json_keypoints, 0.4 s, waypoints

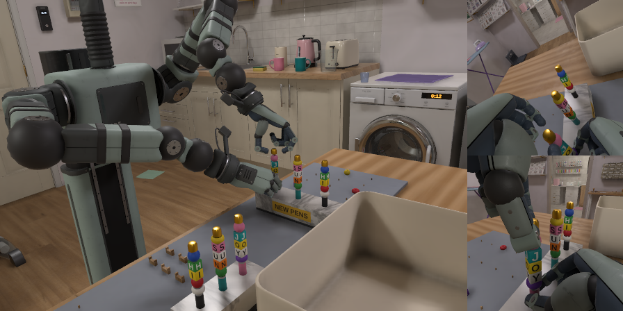R 540 102 67, -6 74 -67, 100 8 0, 2, tips 15 29 105, 14 48 105, 6 38 53, -8 36 47. L 543 109 144, 14 -22 -97, -82 -57 1, 17, tips 14 -19 91, 14 -60 91, 6 -37 62, -8 -34 55. Base. Camera 1003 -509 410, -65 69 -32, 74 67 -8
{"right": {"points": [547.2, 12.7, 147.1, 529.6, 101.0, 67.1, 551.3, 102.6, 67.1], "thumb": [15.0, 28.6, 104.5], "index": [14.3, 48.3, 105.0], "middle": [5.9, 37.6, 52.7], "ring": [-8.2, 36.4, 47.0]}, "left": {"points": [526.5, 135.5, 260.2, 528.4, 98.9, 144.5, 558.5, 119.9, 144.1], "thumb": [13.5, -19.0, 90.6], "index": [13.9, -59.9, 91.3], "middle": [5.6, -36.8, 62.3], "ring": [-8.1, -33.7, 55.4]}, "base": [0.0, 0.0, 0.000]}

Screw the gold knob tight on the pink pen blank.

{"right": {"points": [547.2, 12.1, 147.0, 530.4, 100.4, 66.9, 550.4, 102.0, 66.9], "thumb": [16.1, 37.6, 102.0], "index": [15.0, 40.0, 102.1], "middle": [5.8, 37.6, 53.0], "ring": [-8.1, 36.4, 46.9]}, "left": {"points": [516.8, 124.5, 257.4, 533.8, 94.7, 141.3, 550.9, 121.6, 141.2], "thumb": [13.6, -21.1, 90.7], "index": [14.1, -57.0, 91.3], "middle": [4.6, -36.8, 62.3], "ring": [-9.1, -33.7, 55.4]}}
